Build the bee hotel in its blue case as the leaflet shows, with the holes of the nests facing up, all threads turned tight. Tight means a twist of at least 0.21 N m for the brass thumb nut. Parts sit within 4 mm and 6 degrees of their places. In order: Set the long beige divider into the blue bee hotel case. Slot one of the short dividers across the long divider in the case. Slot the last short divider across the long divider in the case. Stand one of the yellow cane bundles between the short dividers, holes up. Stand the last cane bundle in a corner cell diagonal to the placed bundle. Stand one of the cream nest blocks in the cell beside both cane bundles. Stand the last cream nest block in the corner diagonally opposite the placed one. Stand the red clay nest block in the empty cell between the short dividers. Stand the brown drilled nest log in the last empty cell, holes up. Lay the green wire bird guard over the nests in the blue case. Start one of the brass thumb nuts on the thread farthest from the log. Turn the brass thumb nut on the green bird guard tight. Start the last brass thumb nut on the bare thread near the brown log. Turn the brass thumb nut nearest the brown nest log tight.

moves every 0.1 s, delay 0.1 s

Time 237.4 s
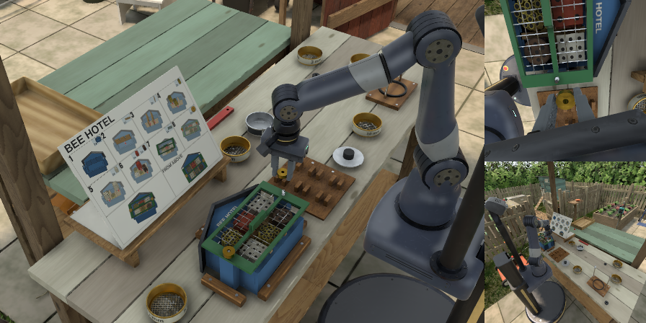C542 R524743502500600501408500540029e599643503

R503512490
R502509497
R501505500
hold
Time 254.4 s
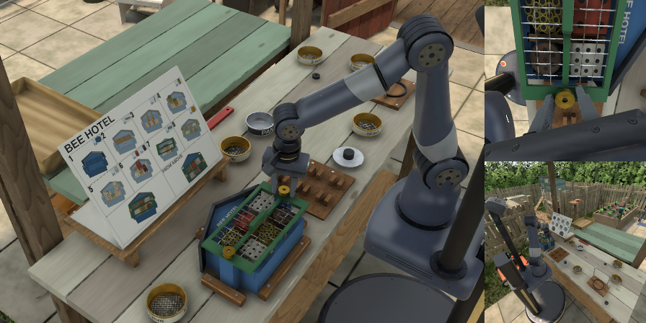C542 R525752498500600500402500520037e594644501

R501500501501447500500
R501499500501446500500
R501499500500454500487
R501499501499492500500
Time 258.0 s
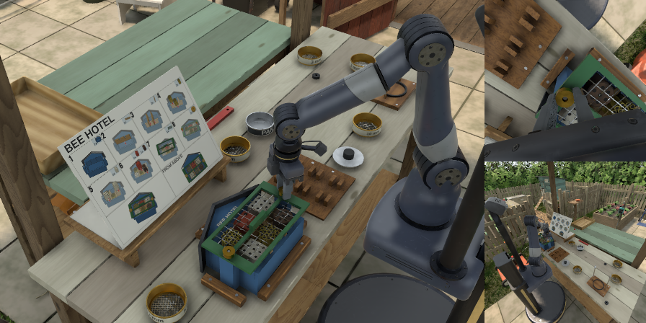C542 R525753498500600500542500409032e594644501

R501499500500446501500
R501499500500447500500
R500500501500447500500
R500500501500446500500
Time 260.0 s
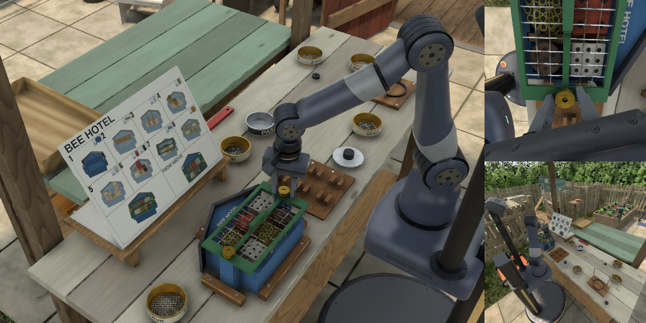C542 R525753498500600500402500520038e594644501

R501500500500447500500
R500500501500447500500
R501499501500446500500
R501499501500446501500
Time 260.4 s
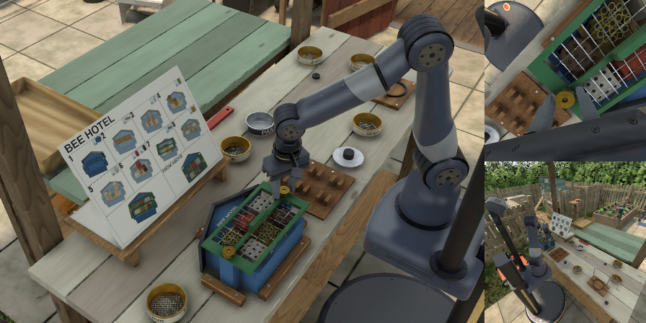C542 R525753498500600500418500443038e594644501

R501500500500454501487
R501500500500492500500
R501499501500533500500
R501499501500550500500
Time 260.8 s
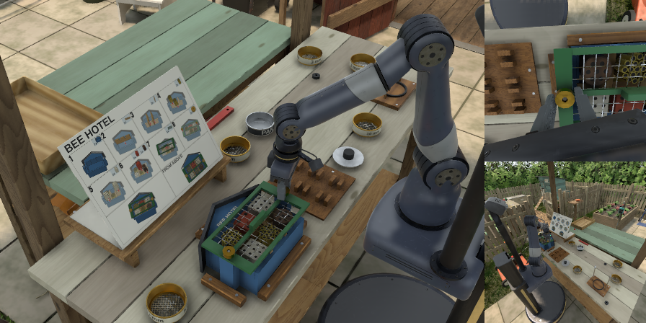C542 R525753498500600500458500409028e594644501

R500499500500554500500
R500499500499554500500
R500499500499553500500
R500499500500553500500
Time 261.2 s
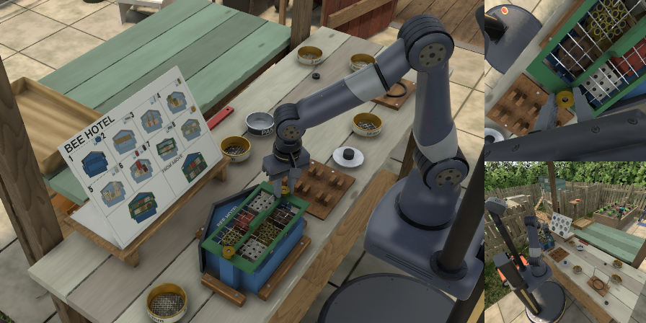C542 R525753498500600500406500466028e594644501

R500499500500554500500
R500499500499555500500
R500499500499553500500
R500499500499553500500
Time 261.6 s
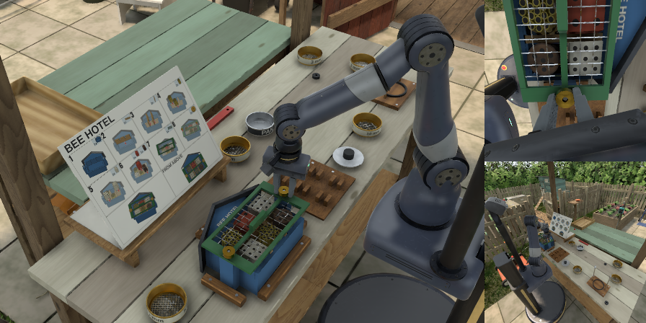C542 R525753498500600500411500545028e594644501

R500499500499554500500
R500499500499554500500
R500499500499554500500
R500499500499553500500
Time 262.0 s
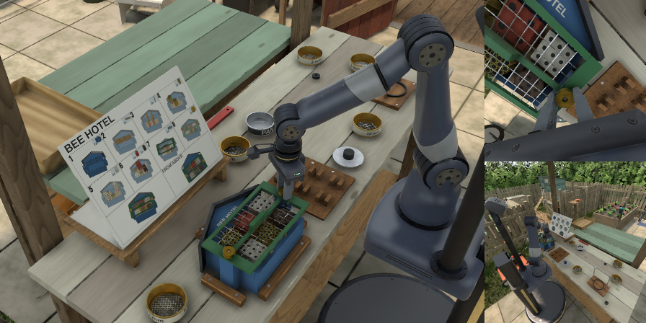C542 R525753498500600500472500596028e594644501

R500499500499554500500
R500499500499553500500
R500499500499553500500
R500499500499554500500
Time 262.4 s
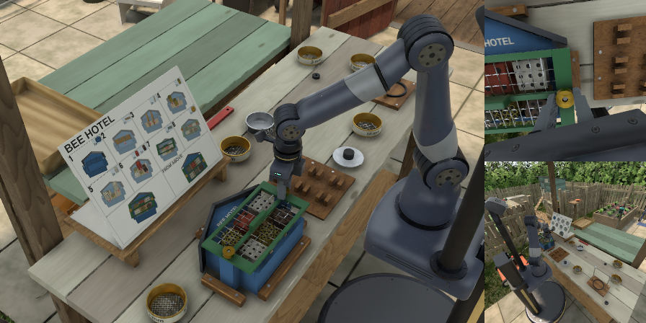C542 R525753498500600500550500586028e594644501

R500499501500554500500
R500499501500554500500
R500499501500554500500
R500499501500553500500
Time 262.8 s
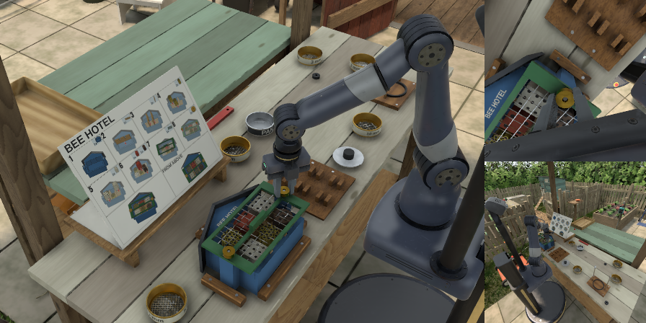C542 R525753498500600500598500522028e594644501

R500499501500553500500
R500499501499553500500
R500499501499554500500
R500499501500554500500
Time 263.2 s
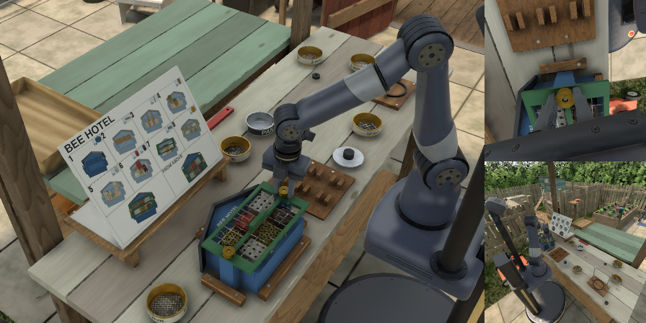C542 R525753498500600500583500444028e594644501

R500499501500550500500
R500499500500531500500
hold
hold
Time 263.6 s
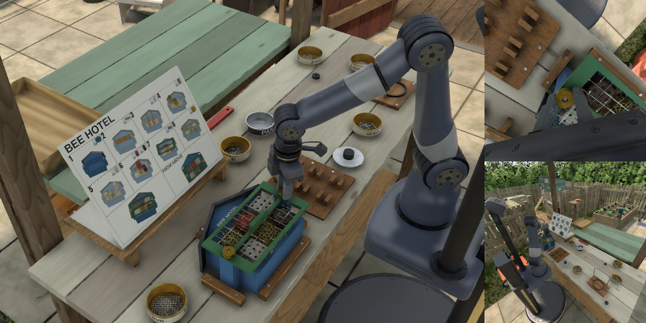C542 R525753498500600500530500405028e594644501

hold
R500499501500477500510
R500499501500454500500
R501500500500447500500
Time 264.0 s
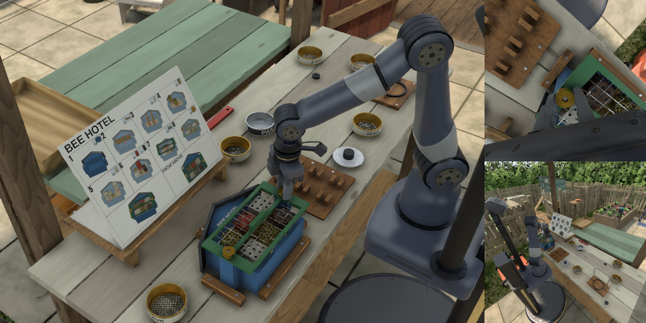C542 R525753498500600500542500409034e594644501

R502500500500447500500
R502499501500447500500
R501499501500447501500
R500500501500447501500
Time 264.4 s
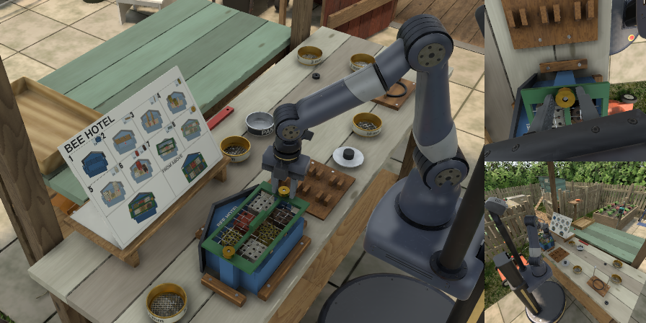C542 R525753498500600500595500468038e594644501

R501500500500447500500
R501499500500446500500
R501499501500447500500
R501499501500447500500
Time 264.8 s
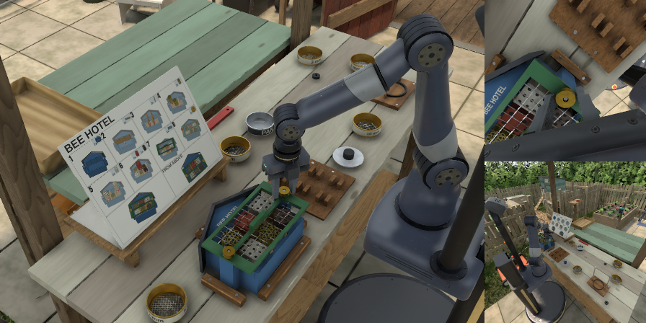C542 R525753498500600500588500547038e594644501

R501500501500447501500
R501500500500446501500
R501499501501446500500
R501499501501446500500
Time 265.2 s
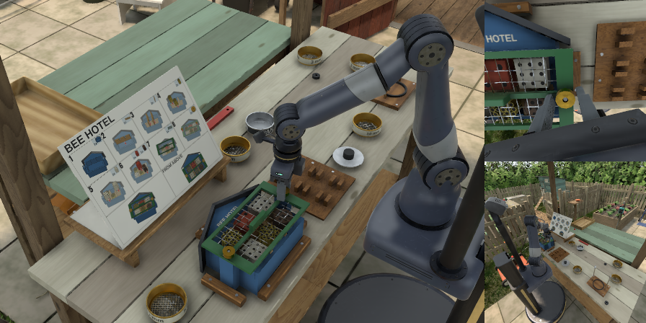C542 R525753498500600499527501596038e594644501

R501500500500447500500
R501500500500447500500
R500499501500446501500
R501499501500446501500
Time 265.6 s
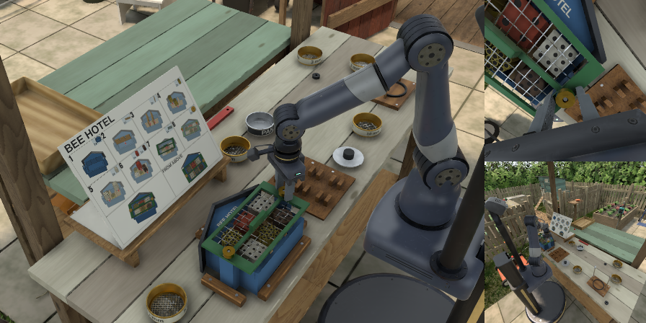C542 R525753498500600500448500586038e594644501

R501500500500447500500
R501500500501447500500
R501499501501447500500
R501499501500447500500
